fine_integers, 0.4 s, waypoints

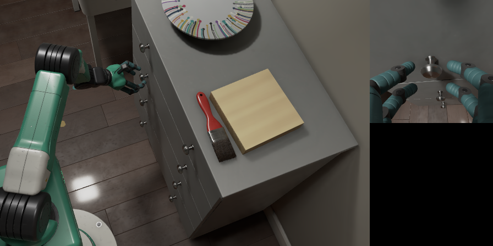R 515 470 641, 81 8 -58, 0 -99 -14, 44, tips 18 -30 146, 18 30 146, -18 30 146, -18 -30 146. Camera 257 -285 1964, 25 35 -90, 92 -38 10
51523,46970,64138,-26884,942,-13724,4376,1842,-3007,14647,1842,2970,14645,-1842,2970,14645,-1842,-2967,14647

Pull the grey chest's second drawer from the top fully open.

53438,47059,62898,-26860,926,-13723,2214,1841,-2180,14545,1842,1924,14479,-1842,1935,14494,-1842,-1932,14496
